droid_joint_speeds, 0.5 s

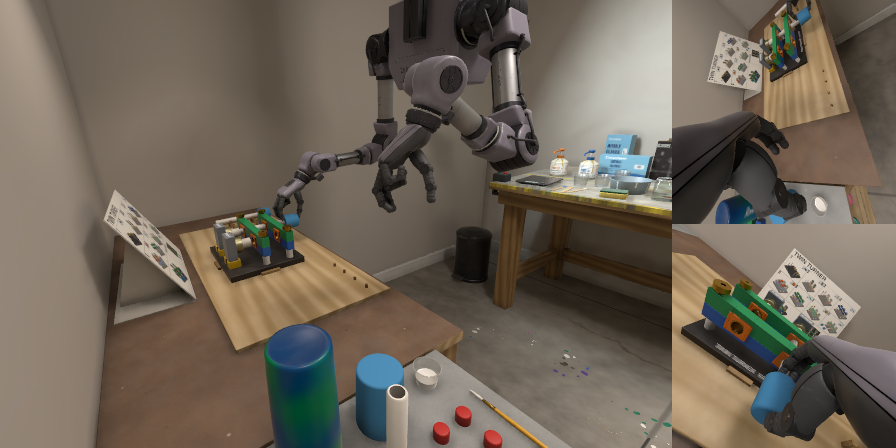R joints -11 5 99 4 -47 1, 433 -299 112, 8 0 -100, 100 0 8, 50, tips 15 14 124, 23 78 125, 5 78 125, -12 43 56, -28 40 51. L joints 9 20 119 31 -103 -49, 450 343 298, 4 38 -93, -52 80 30, 65, tips 15 -7 125, 24 -86 125, 5 -87 125, -11 -40 66, -27 -37 60. Torso joints 796. Base. Camera 890 787 466, -49 -81 -32, -84 53 -5

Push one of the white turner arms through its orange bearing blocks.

[-0.01, 0.00, 0.01, 0.00, -0.01, 0.00, 0.41, -0.003, -0.042, 0.006, 0.001, 0.024, 0.003, 0.000, 0.025, 0.005, 0.000, 0.000, 0.000, 0.000, 0.000, 0.000, 0.00, 0.00, 0.00, 0.00, 0.00, 0.00, 0.33, 0.000, 0.000, 0.000, 0.000, 0.000, 0.000, 0.000, 0.000, 0.000, 0.000, 0.000, 0.000, 0.000, 0.000, 0.000, 0.000, 0.000, 0.000, 0.000]
